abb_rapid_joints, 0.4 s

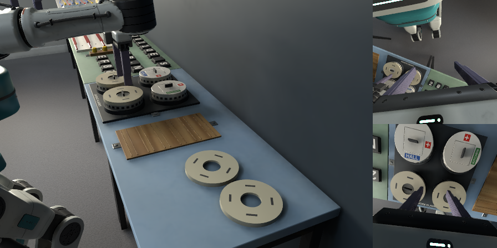R joints 97 47 -95 107 -86 88 88, 445 -204 75, 1 1 -100, -46 -89 -1, 76. L joints 126 30 -86 108 -53 100 -97, 328 89 285, 0 0 -100, 0 100 0, 128. Torso joints 299. Base. Camera -248 -979 483, 69 52 -51, 59 -81 -2
T_ROB_R: MoveAbsJ [97.0,47.2,-95.3,107.5,-86.0,87.7,87.6], vmax, fine, tool0;
T_ROB_R: g_MoveTo 76.1;
T_ROB_L: MoveAbsJ [125.8,29.9,-85.7,108.1,-53.1,100.1,-97.1], vmax, fine, tool0;
T_ROB_L: g_MoveTo 128.0;
Set_torso [298.7];
Set_base [0.0,0.0,0.0];

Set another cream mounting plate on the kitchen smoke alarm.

T_ROB_R: MoveAbsJ [98.8,65.6,-96.9,115.8,-86.4,89.4,69.0], vmax, fine, tool0;
T_ROB_R: g_MoveTo 58.1;
T_ROB_L: MoveAbsJ [125.7,29.9,-85.7,108.3,-53.2,100.0,-97.1], vmax, fine, tool0;
Set_base [-0.2,0.0,0.0];
